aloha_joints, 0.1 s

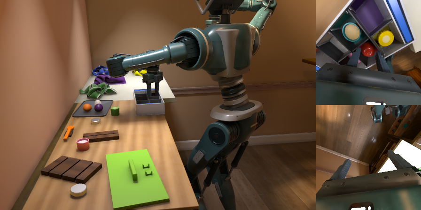R joints -1 121 29 125 -49 92 -136, 296 -293 1160, 0 0 -100, 0 100 0, 110. L joints 72 51 -83 128 -103 91 78, 344 172 908, 0 0 -100, 5 -100 0, 44. Torso joints 400. Base. Camera -722 1138 1332, 69 -65 -32, -69 -72 -2
[1.265, 0.890, -1.454, 2.228, -1.800, 1.592, 1.370, 0.40, -0.015, 2.109, 0.510, 2.176, -0.859, 1.612, -2.373, 1.00, 0.400, 0.000, 0.000, 0.000]

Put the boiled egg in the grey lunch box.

[1.353, 0.901, -1.419, 2.242, -1.691, 1.640, 1.363, 0.40, -0.015, 2.109, 0.510, 2.176, -0.859, 1.612, -2.373, 1.00, 0.400, 0.000, 0.000, 0.000]
